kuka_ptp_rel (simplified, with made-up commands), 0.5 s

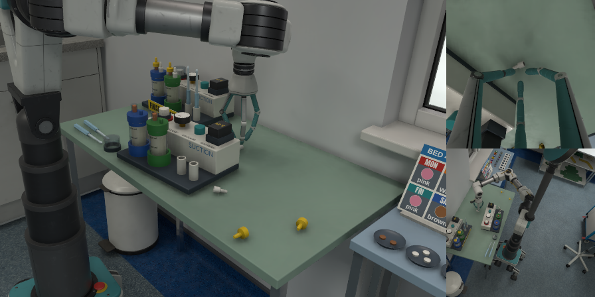R joints 87 44 -103 92 -94 74 -68, 529 -171 848, 0 0 -100, 46 -89 0, 27, tips 0 -21 200, 17 10 200, -17 10 200. Torso joints 381. Base. Camera -241 -1096 1394, 55 72 -44, 80 -59 3

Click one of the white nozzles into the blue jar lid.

PTP_REL {A1 -2.35, A2 -4.01, A3 0.05, A4 -6.11, A5 -0.20, A6 -1.69, A7 -4.44}
GRIP(26.8)
